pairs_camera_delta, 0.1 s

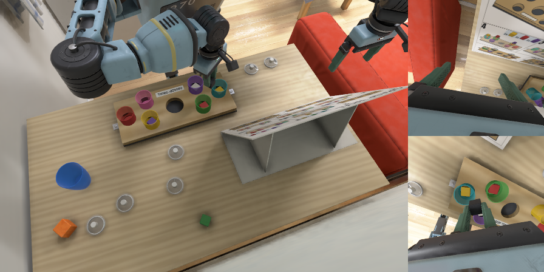R 19 -185 766, 1 41 91, -54 77 -34, 26. L 431 -219 688, 0 41 91, -94 31 -14, 110. Base. Camera 732, -1 -41 -91

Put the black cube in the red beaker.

R: position x=-50 y=+18 z=-6 rotation rx=+0.1 ry=-0.2 rz=+1.1 grip=-25 | L: position x=+0 y=+0 z=+0 | base forward=+0 left=+0 turn_left=+0.0
